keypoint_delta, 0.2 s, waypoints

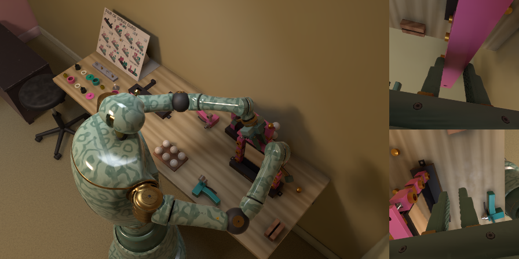R 263 1346 716, 0 100 0, -69 0 -73, 15. L 249 1357 896, 42 82 -39, 69 0 73, 29. Base. Camera 1641, -3 81 59, 100 3 0

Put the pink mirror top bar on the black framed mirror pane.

R500500500 L499504501481499478522499521 B500500500
